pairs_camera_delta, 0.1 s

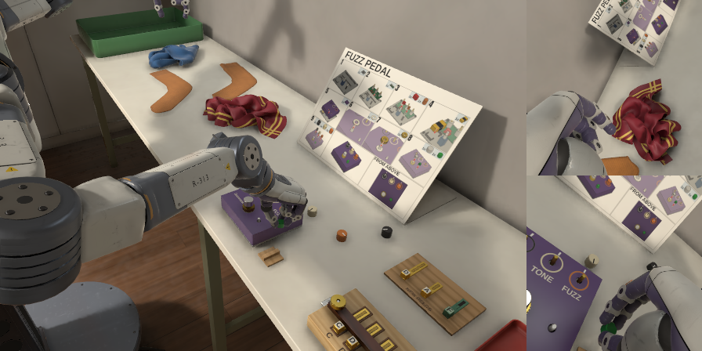R 33 91 800, -1 80 59, 87 -29 41, 6, tips 16 37 124, 24 56 125, 6 59 125, -10 42 56, -22 42 51. L -258 -467 1128, -1 81 59, -99 -9 11, 36, tips 15 -12 125, 14 -82 125, 6 -44 74, -10 -40 66, -22 -39 60. Base. Camera 627, 1 -80 -60

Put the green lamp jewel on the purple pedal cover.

R: position x=-35 y=-15 z=+18 rotation rx=+0.4 ry=+5.6 rz=+4.2 grip=-6 thumb thumb_x=+1 thumb_y=+22 thumb_z=-9 index index_x=-2 index_y=-9 index_z=-4 middle middle_x=-1 middle_y=-12 middle_z=-6 ring ring_x=+0 ring_y=+0 ring_z=+0 little little_x=+0 little_y=+0 little_z=+0 | L: position x=+0 y=+0 z=+0 grip=-1 thumb thumb_x=+0 thumb_y=+0 thumb_z=+0 middle middle_x=-1 middle_y=+0 middle_z=+0 ring ring_x=+0 ring_y=+0 ring_z=+0 little little_x=+0 little_y=+0 little_z=+1 | base forward=+0 left=+0 turn_left=+0.0
